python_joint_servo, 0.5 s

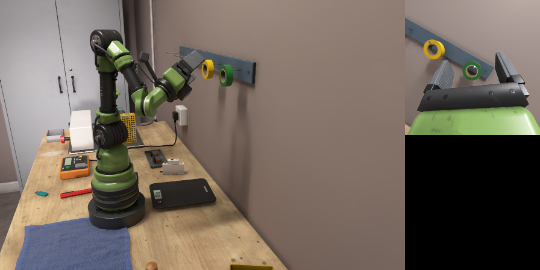R joints 51 -1 145 63 137 -57, 236 -48 472, 77 43 48, 6 -79 60, 85. Camera 47 -878 579, 24 91 -34, 97 -25 1
arm.servo_j([0.896, -0.019, 2.524, 1.103, 2.391, -1.001])
arm.gripper.move(0.085)

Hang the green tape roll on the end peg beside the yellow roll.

finish()
